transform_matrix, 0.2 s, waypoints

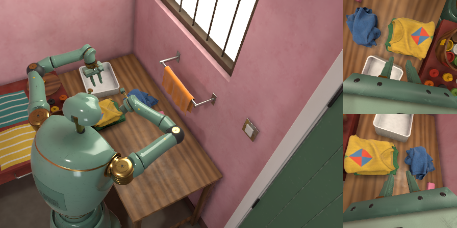R 528 42 195, 41 46 -79, 91 -25 33, 33. L 548 269 226, -1 -27 -96, -91 41 -10, 33. Base. Camera -495 -676 1672, 59 25 -77, 51 -85 12
right matrix: 0.046 0.909 0.415 0.528 0.853 -0.252 0.458 0.042 0.520 0.333 -0.787 0.195; gripper: 0.033
left matrix: -0.419 -0.908 -0.012 0.548 -0.872 0.407 -0.272 0.269 0.252 -0.103 -0.962 0.226; gripper: 0.033
base: 0.000 0.000 0.000

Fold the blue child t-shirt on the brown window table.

right matrix: -0.080 0.874 0.479 0.556 0.857 -0.185 0.480 0.023 0.508 0.449 -0.735 0.179
left matrix: -0.419 -0.908 -0.013 0.548 -0.872 0.407 -0.271 0.269 0.251 -0.103 -0.962 0.226
